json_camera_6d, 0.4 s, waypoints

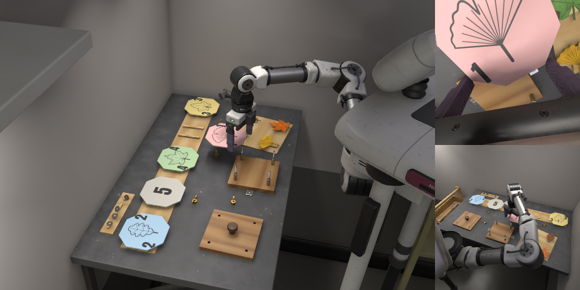R 75 -19 1514, -1 80 60, 56 -50 67, 106. Base. Camera 987, 1 -80 -60
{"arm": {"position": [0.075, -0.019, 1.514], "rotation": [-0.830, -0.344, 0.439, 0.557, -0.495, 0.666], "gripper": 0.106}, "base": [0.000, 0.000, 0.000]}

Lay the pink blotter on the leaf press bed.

{"arm": {"position": [0.168, 0.043, 1.434], "rotation": [-0.821, -0.349, 0.452, 0.571, -0.490, 0.658], "gripper": 0.096}, "base": [0.000, 0.000, 0.000]}
